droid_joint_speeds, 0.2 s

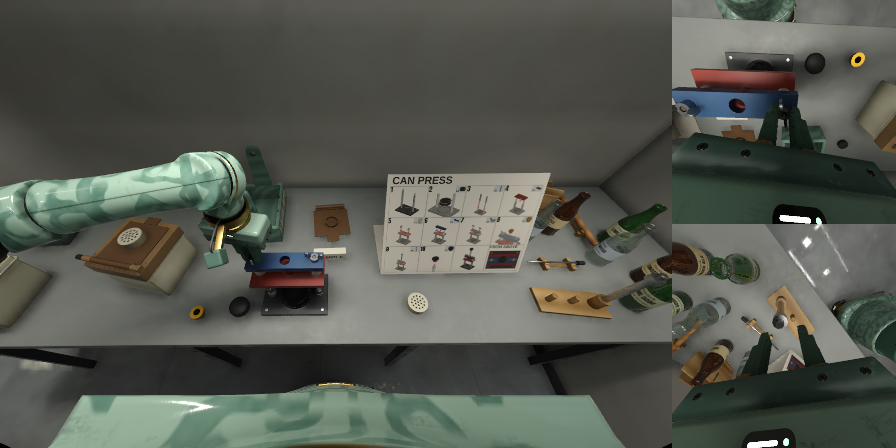R joints 105 84 -115 57 -109 94 -117, 340 -708 1013, -1 1 -100, -87 50 1, 38. L joints 77 47 -83 123 113 -112 -79, 375 179 1001, 0 0 -100, 18 98 1, 16. Torso joints 397. Base. Head 0 52. Camera 122 0 1427, 62 0 -78, 0 -100 0

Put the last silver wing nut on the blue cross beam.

[0.00, 0.00, 0.00, 0.00, 0.00, 0.00, 0.00, 0.66, -0.18, -0.01, 0.21, 0.00, 0.03, -0.18, -1.82, 1.00, 0.000, 0.000, 0.000, 0.00, 0.00, 0.00]
